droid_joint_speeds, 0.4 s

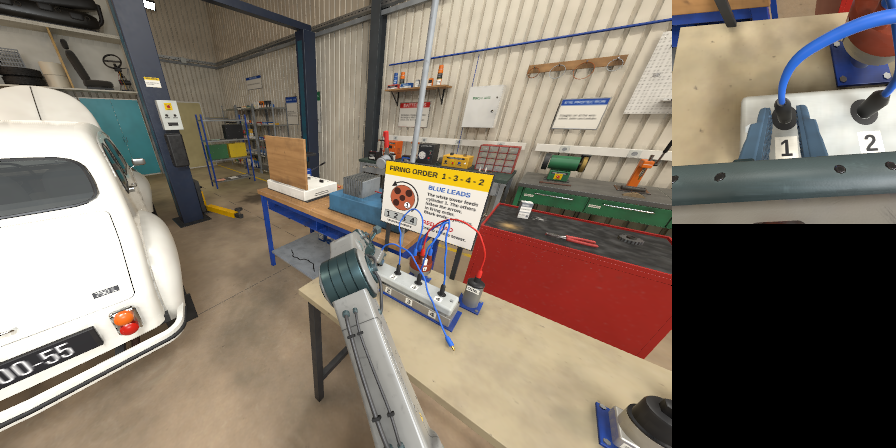R joints -24 51 -36 71 -12 34 61, 800 -62 109, 50 -51 -70, -71 -71 1, 23. Torso joints 431. Base. Camera 16 146 655, 90 -3 -43, -4 -100 0

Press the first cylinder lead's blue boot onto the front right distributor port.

[-0.15, -0.16, -0.06, 0.14, -0.04, 0.07, 0.03, 0.79, 0.000, 0.000, 0.000, 0.000]
